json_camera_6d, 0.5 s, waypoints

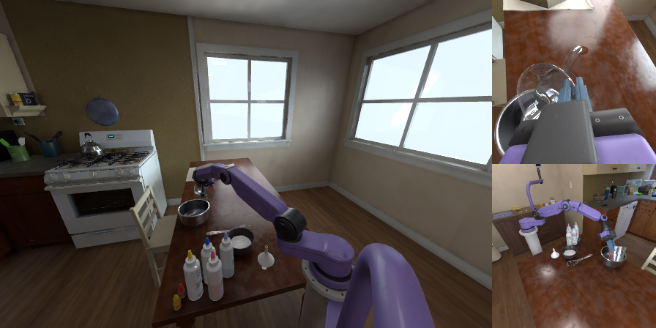R -232 133 1062, 10 34 94, 96 -28 0, 11. Camera 708, 0 -94 -33
{"arm": {"position": [-0.232, 0.133, 1.062], "rotation": [-0.265, -0.897, 0.353, 0.959, -0.283, -0.001], "gripper": 0.011}}

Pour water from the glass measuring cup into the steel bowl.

{"arm": {"position": [-0.238, 0.135, 1.054], "rotation": [-0.338, -0.910, 0.242, 0.929, -0.363, -0.068], "gripper": 0.000}}
